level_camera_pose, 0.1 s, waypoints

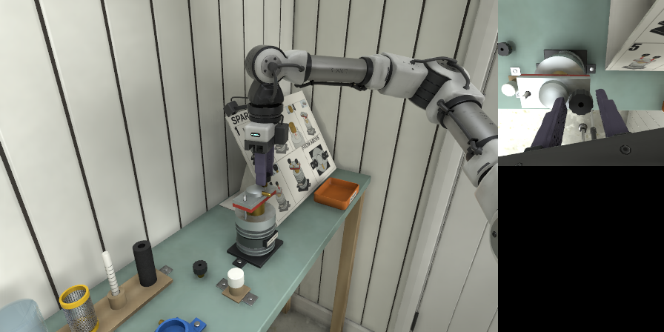R 29 273 569, 0 100 0, 36 0 93, 38. Camera 445, -1 41 91, 100 2 0
R507568392500600500536500593038

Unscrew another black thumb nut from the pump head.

R507568392500600501595500532038
